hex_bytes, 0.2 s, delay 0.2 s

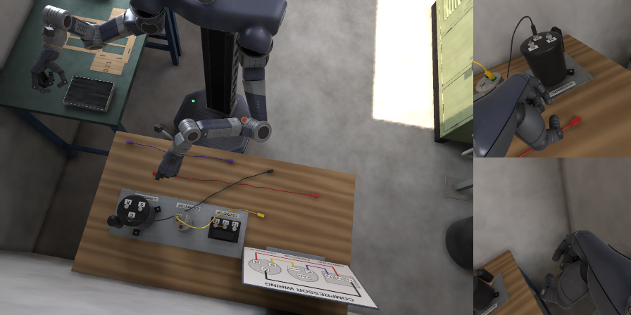R -573 1015 574, 34 64 -69, -89 0 -45, 13, tips 17 27 107, 18 67 108, 6 44 74, -10 40 66, -21 39 59. L -245 1269 372, -39 92 3, 28 9 96, 10, tips 17 -29 107, 18 -65 108, 6 -43 74, -10 -40 66, -21 -39 59. Base. Camera 1360, 5 95 32, 100 -5 0

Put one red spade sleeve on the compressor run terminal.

800800800800800800DD58008008008008008008008008008008008008008008007DB8019597D782E7A9E6E800800800800800800800800800800800800800800800800800800
